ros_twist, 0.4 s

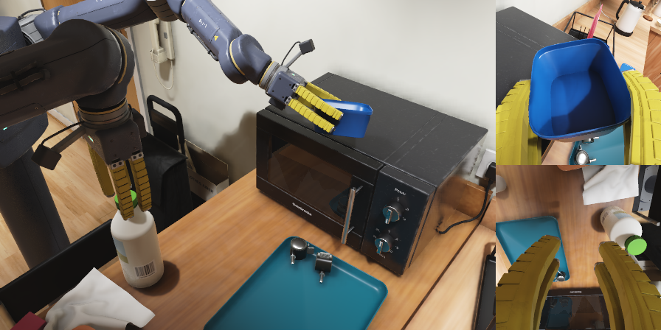R 580 -380 1280, 0 0 -100, -75 67 0, 45. L 915 -57 1268, 89 -22 -39, -9 -94 33, 90. Camera 861 -839 1738, -14 78 -62, 99 17 -1

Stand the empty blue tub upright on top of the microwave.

right_twist: {linear: {x: 0.000, y: 0.000, z: 0.000}, angular: {x: 0.00, y: 0.00, z: 0.00}}
right_gripper: {position: 0.044}
left_twist: {linear: {x: 0.067, y: 0.226, z: -0.026}, angular: {x: 0.74, y: -0.13, z: -0.15}}
left_gripper: {position: 0.086}
